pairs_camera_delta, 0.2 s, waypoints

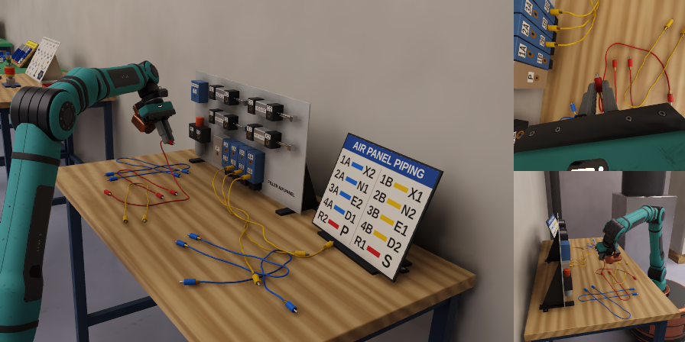R -292 -105 1679, 37 93 -3, -61 22 -76, 12. Base. Camera 617, 5 -95 -32

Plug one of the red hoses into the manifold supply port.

position x=+23 y=-4 z=+12 rotation rx=-0.3 ry=-18.8 rz=-10.0 grip=-12
